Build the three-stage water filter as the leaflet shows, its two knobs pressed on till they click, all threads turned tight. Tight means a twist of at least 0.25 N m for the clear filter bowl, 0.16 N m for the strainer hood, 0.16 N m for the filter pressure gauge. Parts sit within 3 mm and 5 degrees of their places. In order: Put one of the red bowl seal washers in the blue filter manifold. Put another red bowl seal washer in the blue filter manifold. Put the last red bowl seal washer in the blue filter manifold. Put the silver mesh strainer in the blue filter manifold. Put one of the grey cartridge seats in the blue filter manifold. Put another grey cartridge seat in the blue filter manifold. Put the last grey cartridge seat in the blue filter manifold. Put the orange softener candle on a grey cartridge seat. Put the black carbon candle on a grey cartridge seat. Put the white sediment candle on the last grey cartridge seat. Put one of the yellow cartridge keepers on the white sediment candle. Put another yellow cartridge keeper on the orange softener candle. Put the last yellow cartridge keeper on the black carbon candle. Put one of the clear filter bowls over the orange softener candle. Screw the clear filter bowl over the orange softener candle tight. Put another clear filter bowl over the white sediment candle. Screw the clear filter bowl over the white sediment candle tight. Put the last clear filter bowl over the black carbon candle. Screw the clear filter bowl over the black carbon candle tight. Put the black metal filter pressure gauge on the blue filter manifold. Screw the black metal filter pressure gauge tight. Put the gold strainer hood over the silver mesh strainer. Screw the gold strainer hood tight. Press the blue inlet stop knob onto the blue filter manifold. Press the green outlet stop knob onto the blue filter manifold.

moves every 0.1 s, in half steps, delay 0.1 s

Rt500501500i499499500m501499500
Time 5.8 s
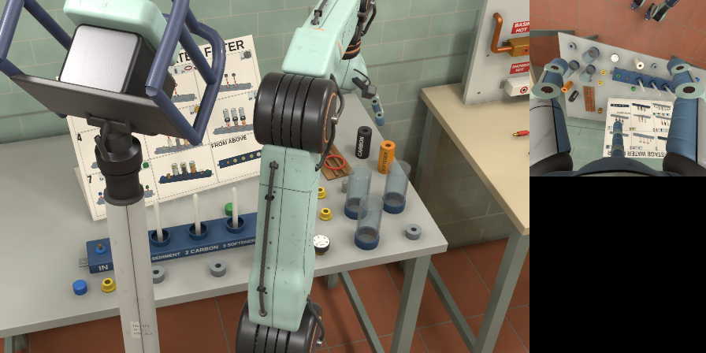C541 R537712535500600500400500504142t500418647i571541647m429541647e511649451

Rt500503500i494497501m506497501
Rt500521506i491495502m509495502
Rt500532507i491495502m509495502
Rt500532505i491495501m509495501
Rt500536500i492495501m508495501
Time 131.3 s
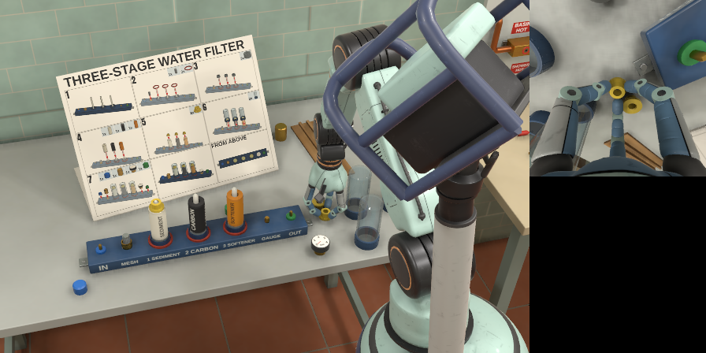C541 R539814578500600500432500573022t500482647i516509647m482510646e547677532

Rt500505500i495497500m504498500
Rt500503499i496497498m504498499
Rt500507496i490494494m510494495
Rt500511493i484491489m516491490
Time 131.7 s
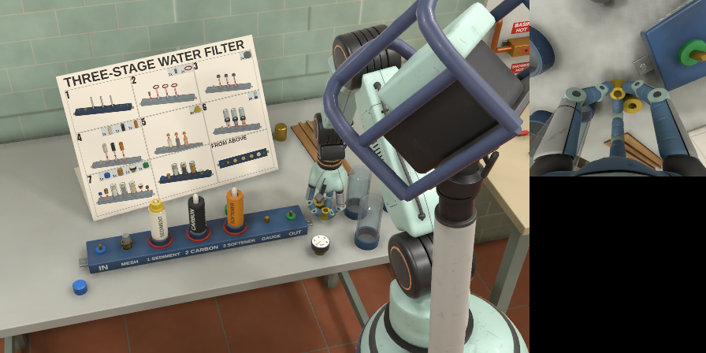C541 R539814578500600500432500573018t500484647i514508648m483510647e547677532

Rt500512493i484491490m516491490
hold
R495490497
R488474496
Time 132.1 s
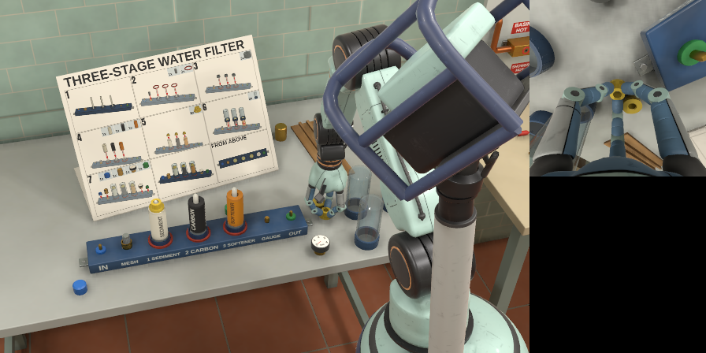C541 R539814578500600500432500573016t500485646i512507646m484509646e547677532

R472456491
R453440484
R438430479
R428426476
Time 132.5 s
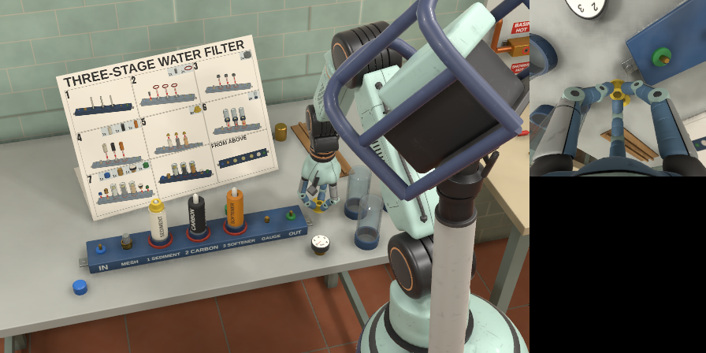C541 R531803576500600500432500573016t500485646i512507646m484509646e544670523

R427428476
R425430477501500502500
R424430475
R424430475
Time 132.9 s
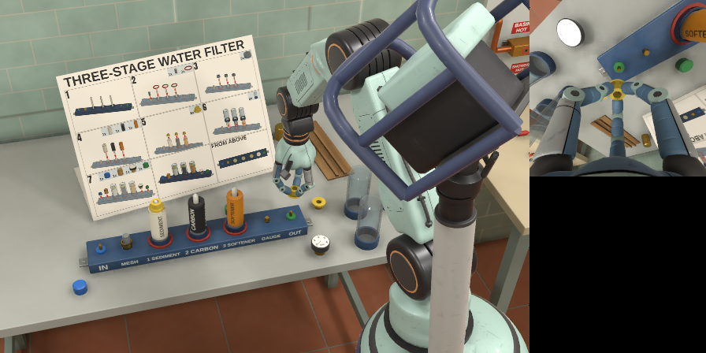C541 R514786571500600501432499573016t500485646i512507646m484509646e542663511

R422434474
R418442470
R418458469
R422478469t500511495i485493492
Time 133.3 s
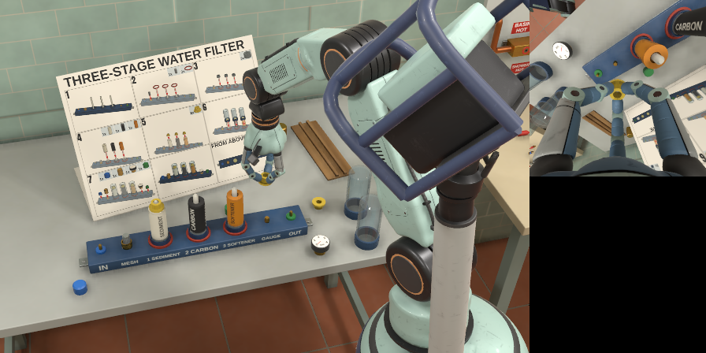C541 R496772565500600501432499573016t500485646i512507646m484509646e538662505

R437496475
R458506482
R478510491
R492506496
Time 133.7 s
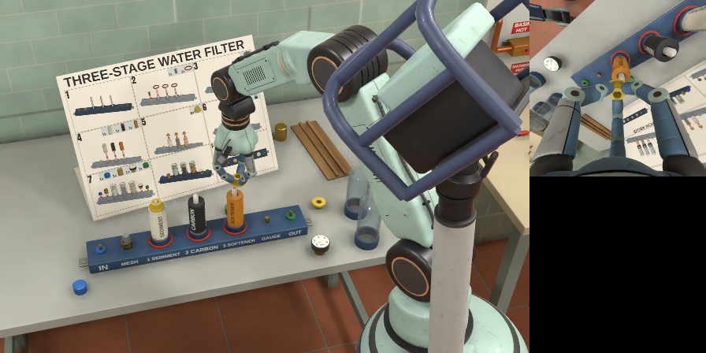C541 R484772560500600500432500573016t500485646i512507646m484509646e534664504

hold
R500500500
hold
R500506500
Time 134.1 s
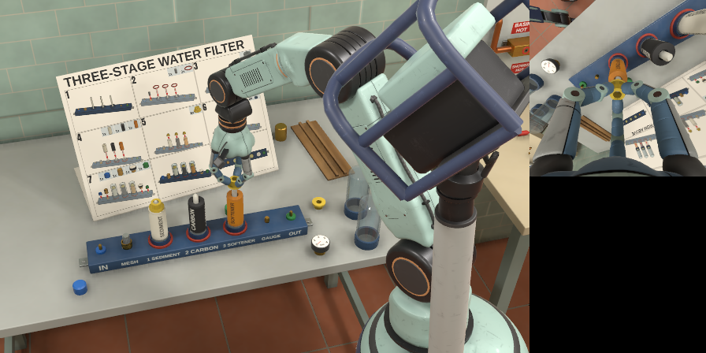C541 R484772560500600500432499573016t500485646i512507646m484509646e534664504

R500514500
R500520500
R500524500
R500524500
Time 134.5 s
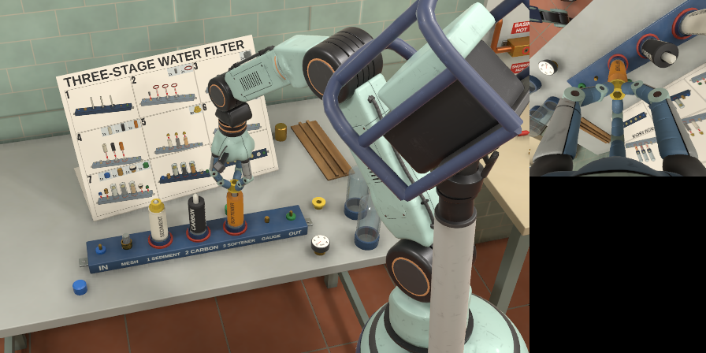C541 R484776560500600500432500573016t500485646i512507646m484509646e532665505

R500522500
R500516500t499509496i488494493m514492493
R500508500t499507497i490496495m511494495
Rm512493494
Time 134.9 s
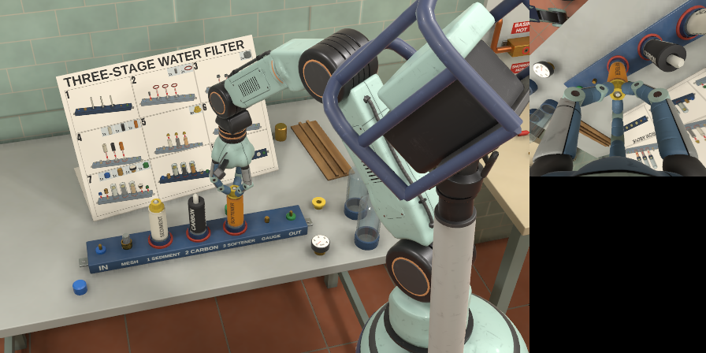C541 R483780560500600500432500573016t500485646i512508646m484509646e531666507

hold
Rt499507497i490495495
Rt500504498i495497497m506497497
Rt500501500i499500500m501500500
Rt500498500i502501500m498501500
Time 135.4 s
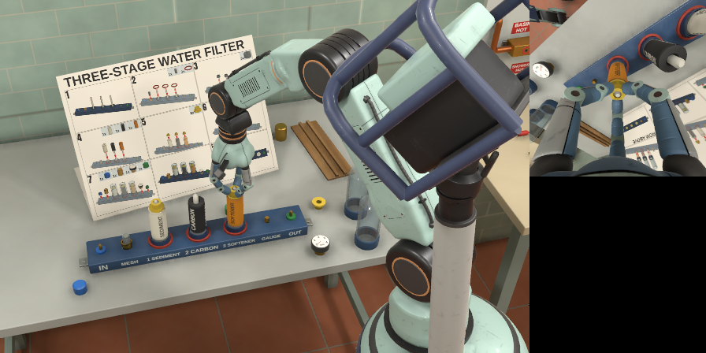C541 R483780560499600500432499573017t500485646i513508646m483509646e531666507

Rt500496500i503502500m497502500
Rt500491500i508504500m494504500
Ri508504500m494504500
Rm498501500
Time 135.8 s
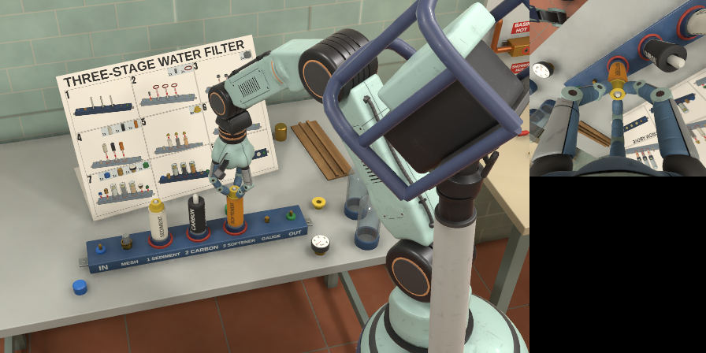C541 R484780560499600500432499573028t500478646i517511646m479512646e531666507

Ri503501500
R500496500
R500484500
R500472500
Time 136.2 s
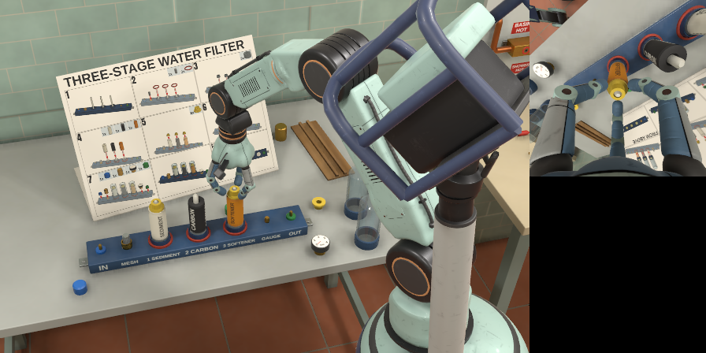C541 R484779560499600500432500573034t500475646i522513647m478512646e532666506

R500462500
R500462500
R502470499499500498500
R500482500
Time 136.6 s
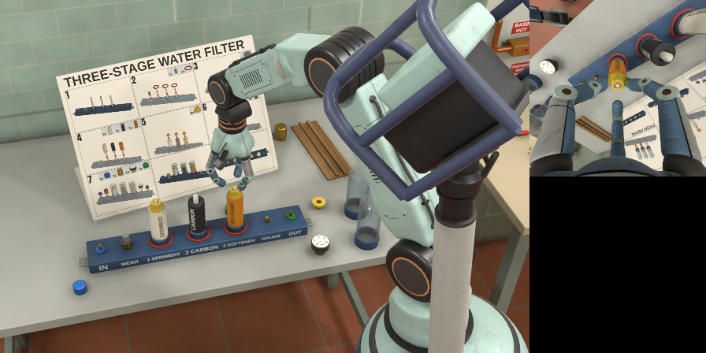C541 R484771560499600500432499573034t500475646i522513647m478512646e534663504

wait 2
R500500500
hold
Rt500505501i505503500m495503500
Rt500510498
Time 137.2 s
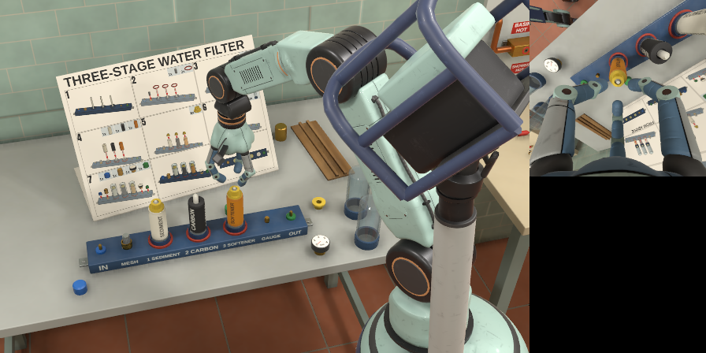C541 R484770560500600500432500573034t500475646i522513647m478512646e534663504

Rt500515493i505503500m495503500
Rt500514493i505502500m495503500
Rt500514492
Rt500513491i502501500
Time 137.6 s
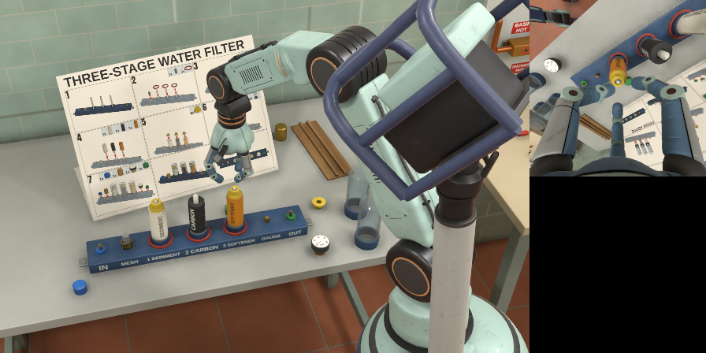C541 R484770560500600500432500573033t500491641i528516647m472516646e534663504

Rt500512490
Rt500511490
Rt500509492
Rt500508494
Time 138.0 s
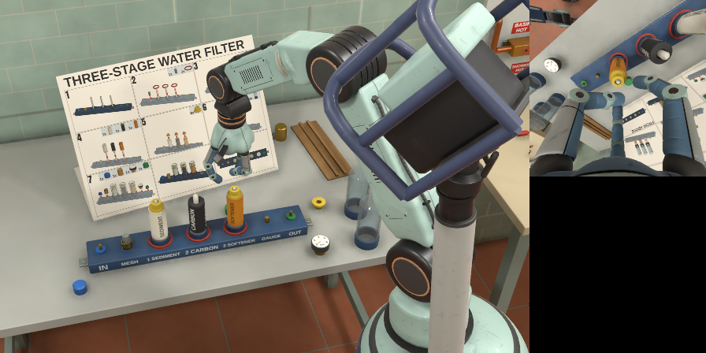C541 R484770560500600500432500573033t500506629i529517647m470517646e534663504

Rt500508491
Rt500508492
Rt500508492
R505498503500498500500t500508492
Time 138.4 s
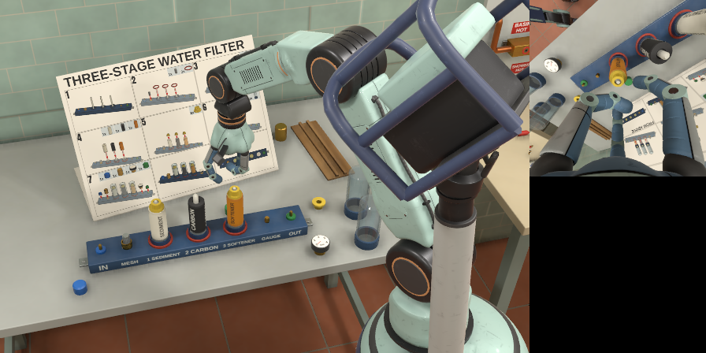C541 R484770560500600500432500573040t500516620i529517647m470517646e534663504

R513490508497494499500t500508491
R531488517497486497500t500506492
R552494529494476494500t500504494
R568504538492466490500t500502496
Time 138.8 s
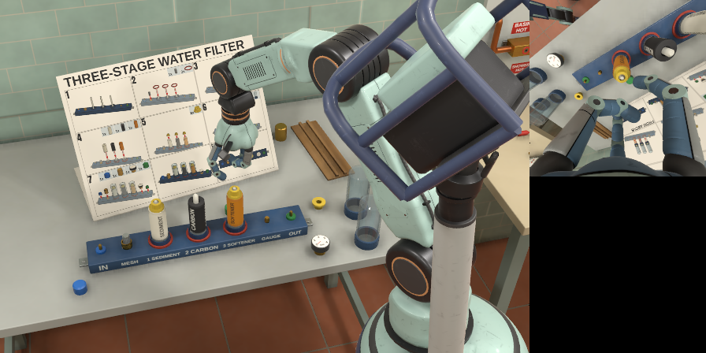C541 R489768562502600498426502567046t500525610i529517647m470517646e536663505

R576514544492460488500t500501497
R580524545493458485500t500501497
R578532543495456485500t500501497
R575542542494456483500t500501497
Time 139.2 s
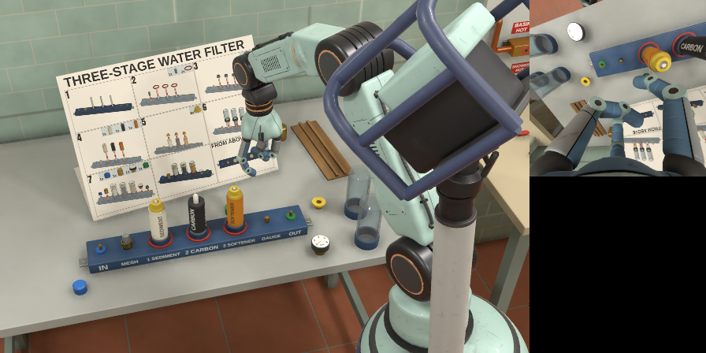C541 R506772571512599494410513542047t500527606i529517647m470517646e538665512

R573548541497456484500t500501497
R570552540497456484500t500500497
R567558537499456484500t500500497
R562562534501456483500
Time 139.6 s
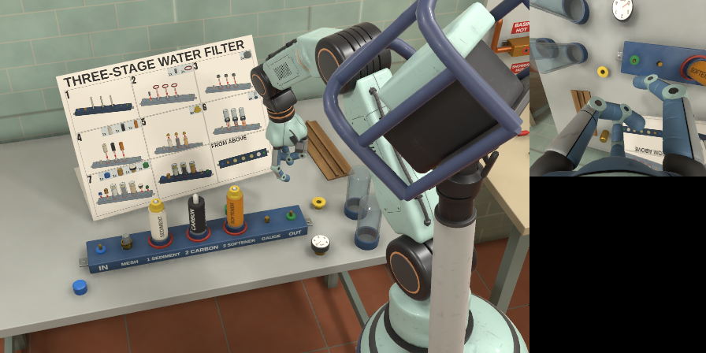C541 R523783580525597497404525509048t500528602i529517647m470517646e538671520

R557564531503456484500t500501500
R546566525504458486500t500501501
R531566517504462486500t500501502
R518560509504470488500
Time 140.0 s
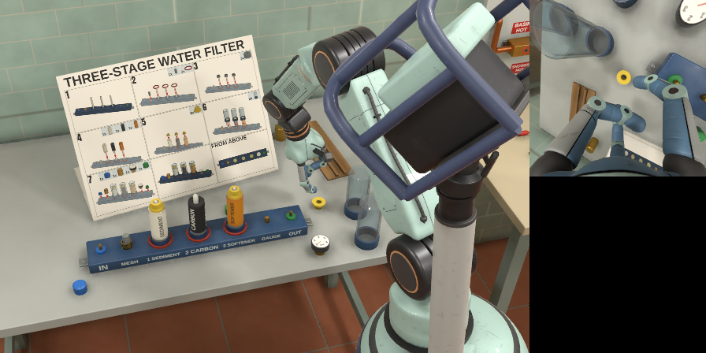C541 R535797586536593507409536479048t500528602i529517647m470517646e536677527

R505542503504480494500
R502526499503488497500
hold
hold
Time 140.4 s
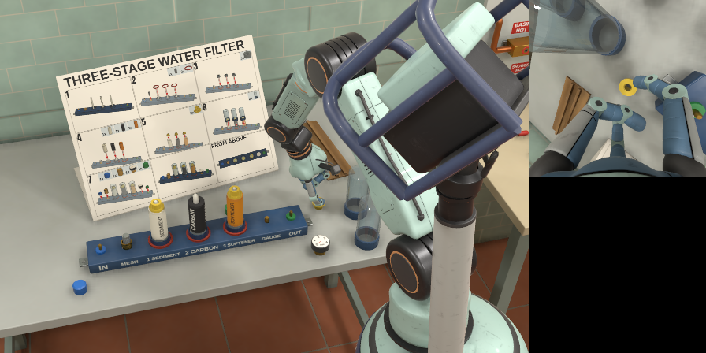C541 R537805587539591514415541467048t500529603i529517647m470517646e534680528

hold
hold
R500510500
R502520499
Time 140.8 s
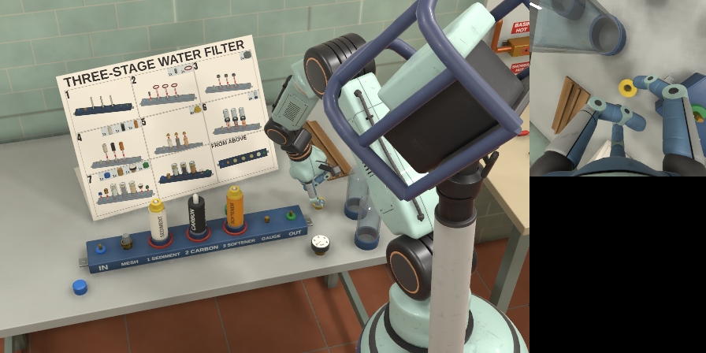C541 R537806587539591515415541468048t500529603i529517647m470517646e534680529

R503526501
R501526502
R500522500
R500514500
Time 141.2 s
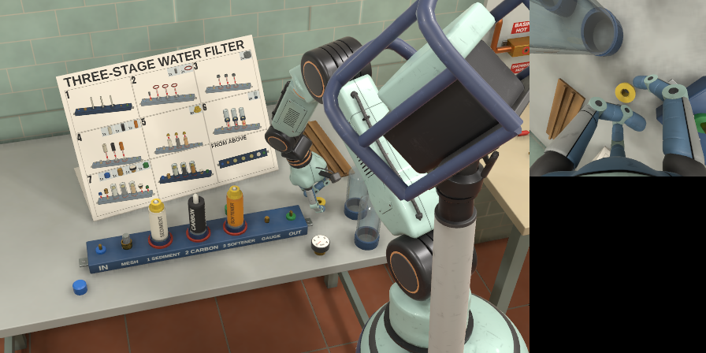C541 R537812587539591515415541468048t500529603i529517647m470517646e533684531

R500508500
hold
hold
hold
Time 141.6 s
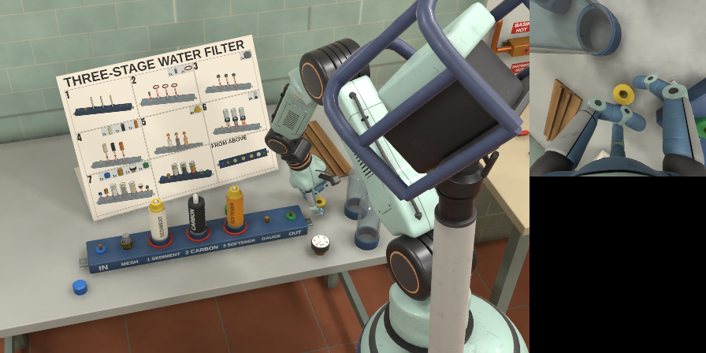C541 R537813587539591515415541468048t500529603i529517647m470517646e533685532

Ri496498501m504498501
hold
Ri495497500m505498501
Ri494496499m506497500
Ri493496499m506496499
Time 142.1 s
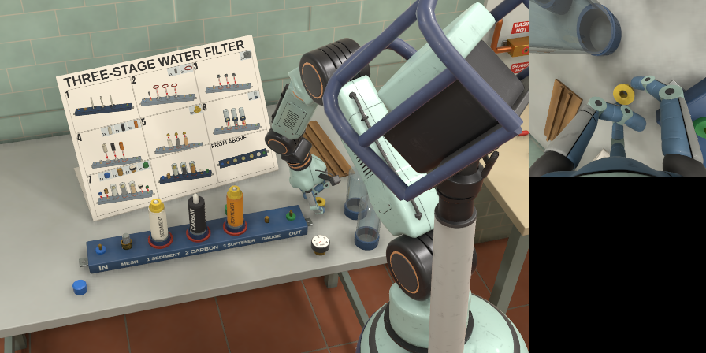C541 R537813587539591515415541468042t500529603i525514647m474515647e533685531

Ri494497499m506496499
Ri493497498m507496498
Ri493497498m508497498
Rm507498498
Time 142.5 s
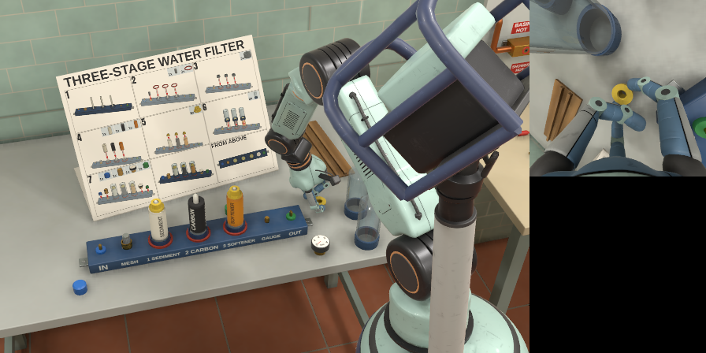C541 R537813587539591515415541468036t500529603i522511647m478511647e533685531

hold
Ri493499498
Rm506500498
hold
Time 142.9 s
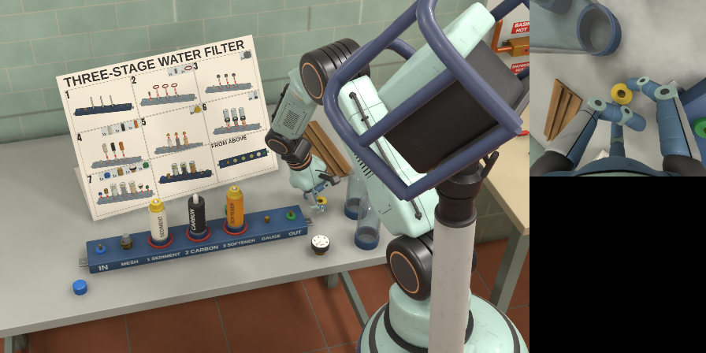C541 R537813587539591515415541468035t500529603i521510647m478511647e533685531

R497500503499500504500
R492498509497500509500
R489498512494500513500
R488498515494500515500
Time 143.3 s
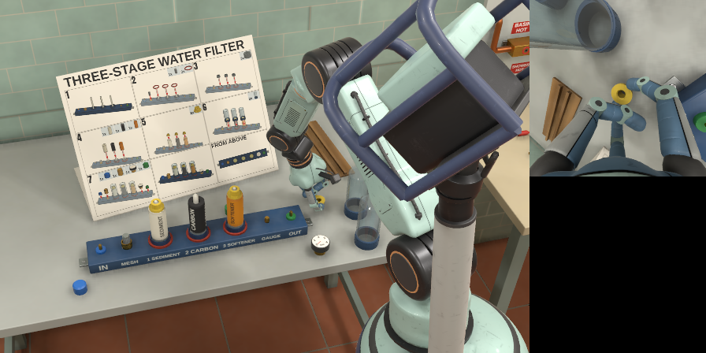C541 R536812589533593512413536467036t500529603i521510647m478511647e534684532

R487498517493500517500
R486498520492500520500
R486500520492500522500
R486500522492500522500
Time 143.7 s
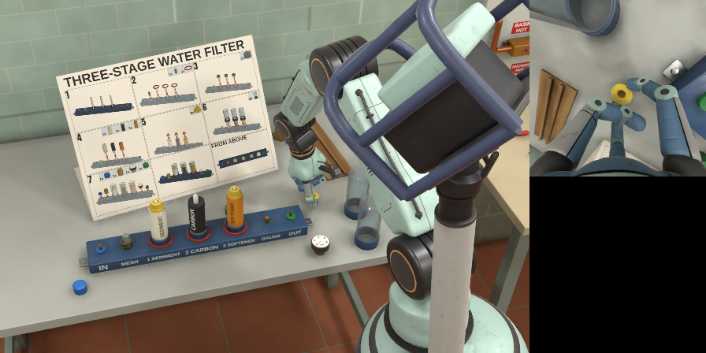C541 R532812593520598508409521465036t500529603i521510647m478511647e538684535

R484500522491500524500
R482500523489502525500
R484500522489502525500
R486500522490500527500
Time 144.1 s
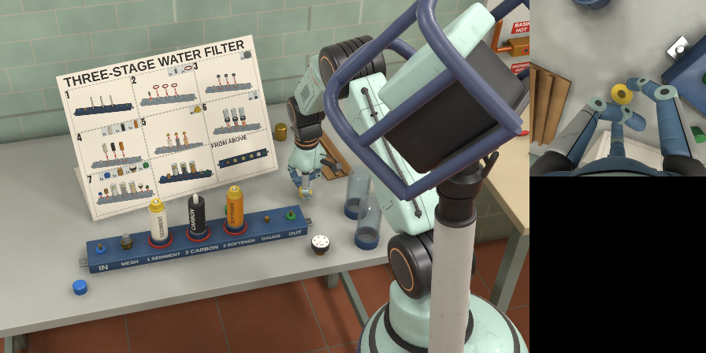C541 R528812598502600500406502465036t500529603i521510647m478511647e542687539

R488502521489500529500
R488504521489500529500
R489504518490500527500
R491504516490500527500
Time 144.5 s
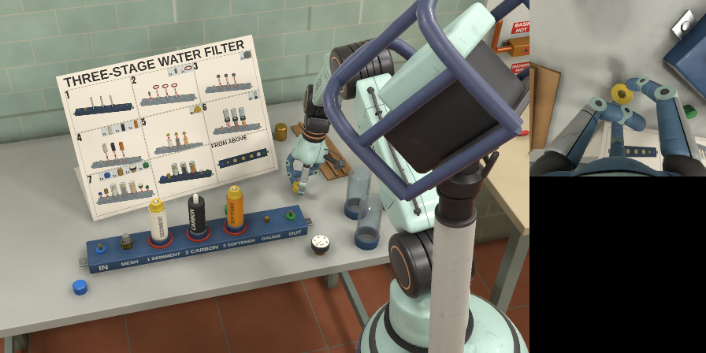C541 R525813602481598493408480465036t500529603i521510647m478511647e548691544

R492504515488500527500
R496504514488500527500
R497504511490500527500
R499504509492500526500
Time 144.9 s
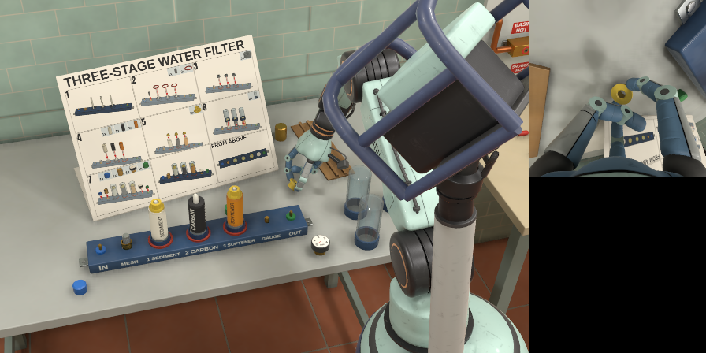C541 R523813605462591485415459468036t500529603i521510647m478511647e554698550

R500506506491500524500
R502506506491500524500
R504506505491502522500
R505508503492502520500
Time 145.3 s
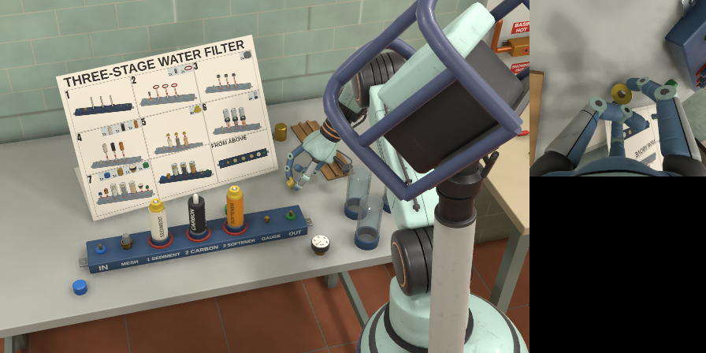C541 R523814606446582480424442471036t500529603i521510647m478511647e559704554

R503506501493500517500
R503506501493500517500
R503508501494500515500
R503506501496500512500
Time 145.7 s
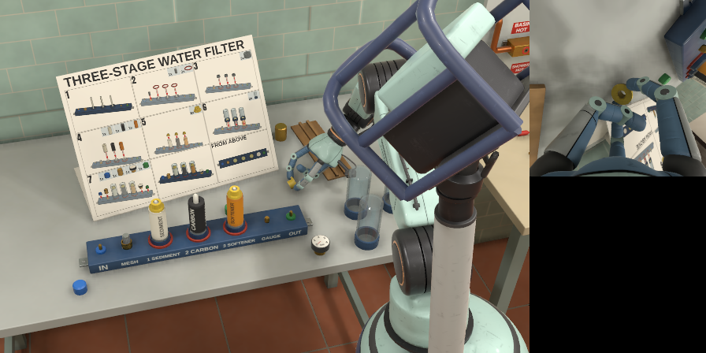C541 R524815606436573476432432474036t500529603i521511647m478511647e563710557

hold
hold
hold
Ri504502499m496503500
Rm497502499
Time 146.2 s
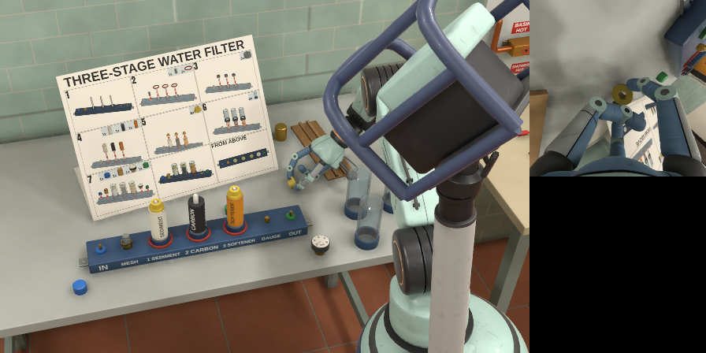C541 R524816606434571475433430475037t500529603i521511647m477512647e564712557

R500502500m496502499
Ri505503500m495502500
Ri506504501m495503501
Rm497503501
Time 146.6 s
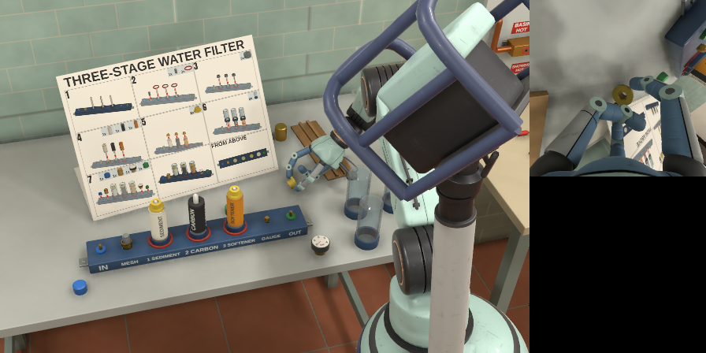C541 R524816606434571475433430475045t500529603i527515646m472515647e564712557

Rm499502500
Ri501501500
hold
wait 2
R500494500503500495500
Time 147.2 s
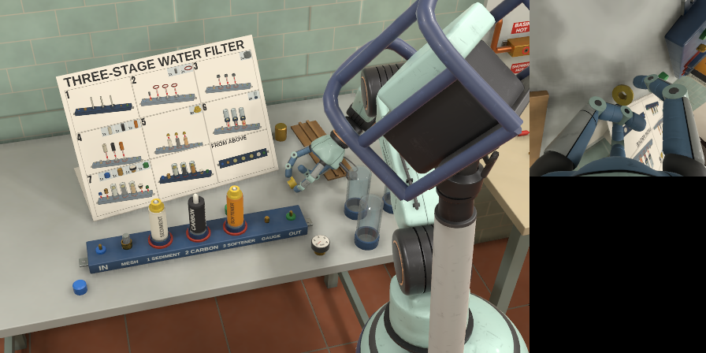C541 R524816606434571475433430475048t500529603i530517647m471517647e564712557

R499488498504500488500
R497482497509500478500
R495478497514500466500
R495478497517500456500
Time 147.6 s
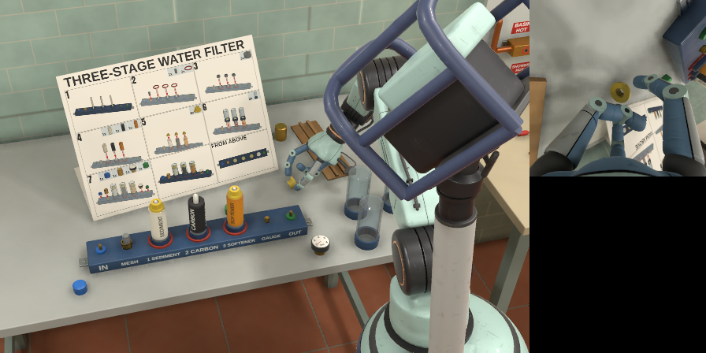C541 R524813606447582480423443471048t500529603i530517647m471517647e559703553

R494478496519498449500
R491482497520498447500
R488484496521500444500
R485484494523500444500
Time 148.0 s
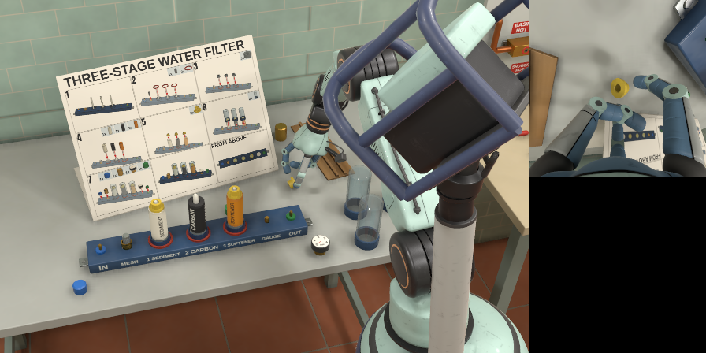C541 R523809605483598493408482465048t500529603i530517647m471517647e547691544

R486480496522498446500
R486476496521498444500
R488474496523500444500
R489476497523500444500
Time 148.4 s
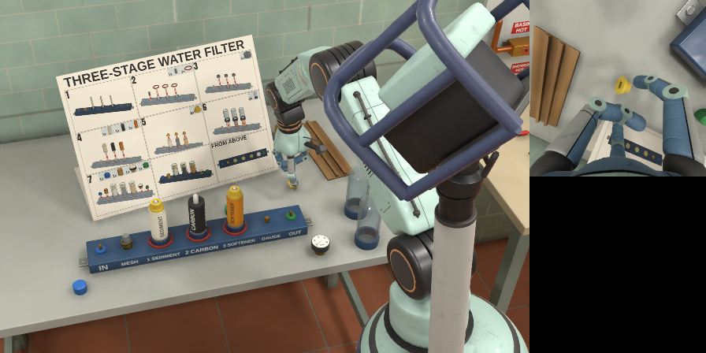C541 R521804605524597509410526466048t500529603i530517647m471517647e534689536

R489482497522500446500
R489486497521500444500
R491490499522500446500
R489496497520500453500
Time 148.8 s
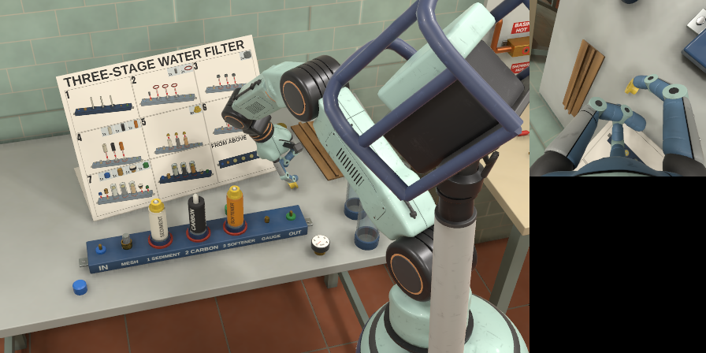C541 R520800605559577523428563473048t500529603i530517647m471517647e521698533

R491502497518500458500
R493506498511500471500
R497508499507500483500
R501506497
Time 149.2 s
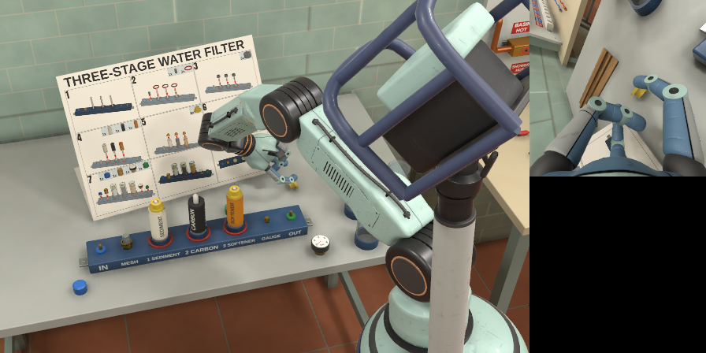C541 R519800605575560529444580479048t500529603i530517647m471517647e514708533

hold
hold
hold
R500516500499500498500
R499532498
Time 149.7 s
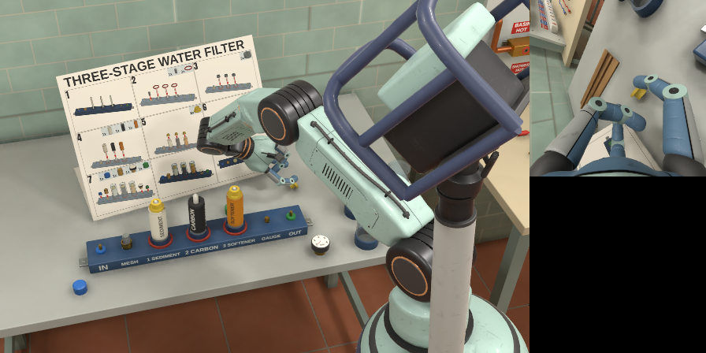C541 R519801604575559529445581480048t500529603i530517647m471517647e514710533

R499542498
R499546498
R500538500
R500526500
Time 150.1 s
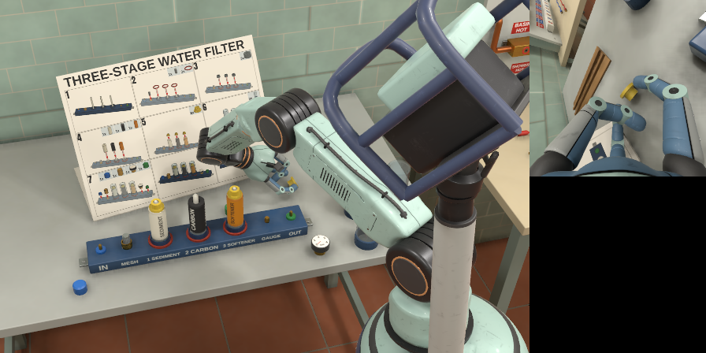C541 R519810604576558528445581479048t500529603i530517647m471517647e512717535

R500512500
hold
hold
Ri495498501m504498501
Ri496498501
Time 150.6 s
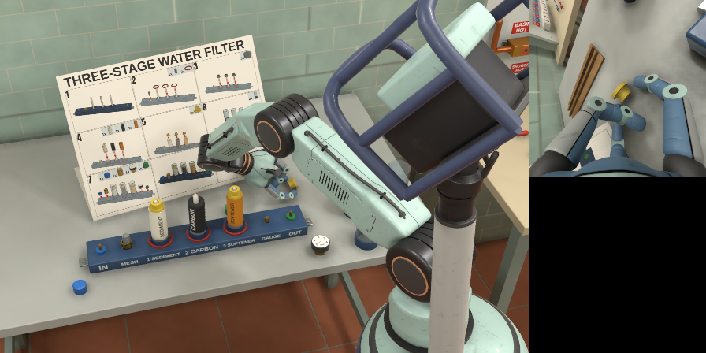C541 R519812604576558529445581479048t500529603i530517647m471517647e512718535

Ri495497500m505497500
Ri494496499m506496499
Ri493496499m506496499
Ri494497499m506497499
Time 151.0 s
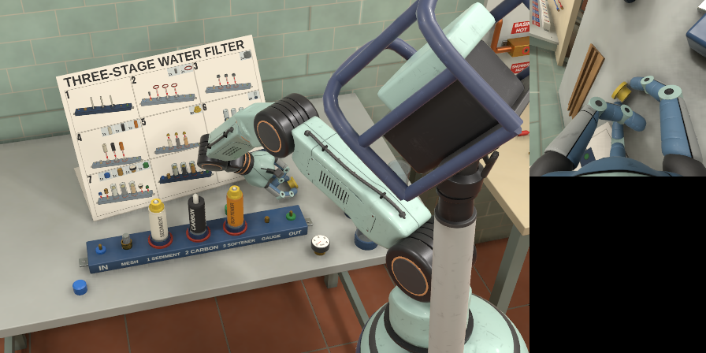C541 R519812604576559529445581479039t500529603i523513647m477513647e512718535

Ri494497499m506497499
Ri494497499m506497499
Ri494496498m506497498
Ri494496498m506496498
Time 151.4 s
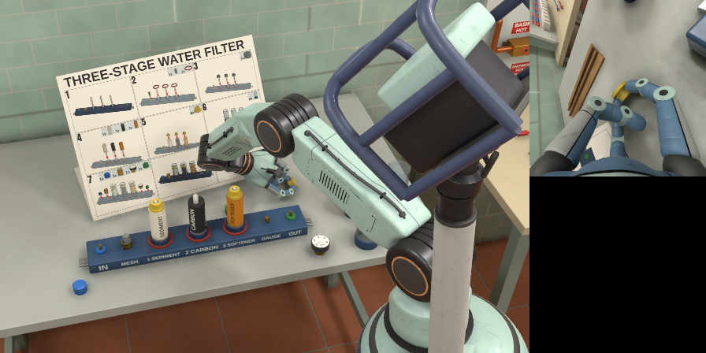C541 R519812604576559529445581479030t500529603i517510646m483510646e512718535

Ri493497498m506497498
hold
Ri494500498m506500498
R503498501498500507500
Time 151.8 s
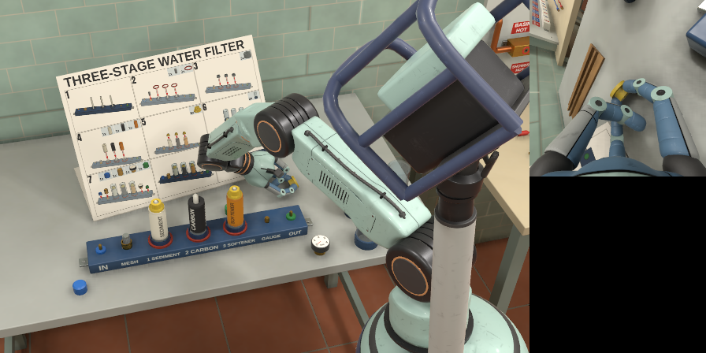C541 R519812604576559529445581479028t500529603i516508646m483508646e512718535

R504496501494500515500
R507494502491500518500
R505494503490500520500
R508494504491500524500
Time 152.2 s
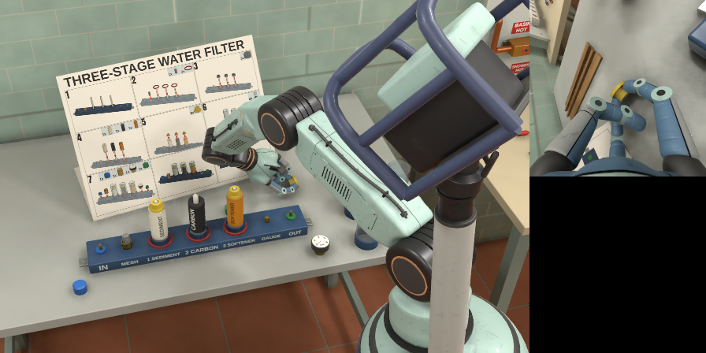C541 R519812604569567526437574476028t500529603i517508646m483508646e516711536

R509496503490500527500
R509496503487500530500
R509496503487500532500
R510494505486500534500
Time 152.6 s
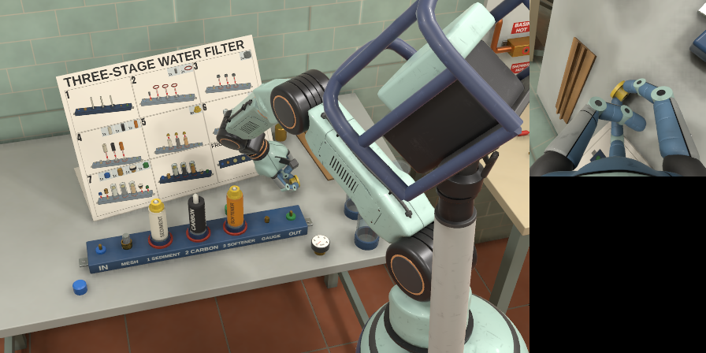C541 R521811605553582520423557471028t500529603i517508646m483508646e523701536

R512496504486500534500
R514498504484500535500
R514498504484502535500
R513498506485502537500
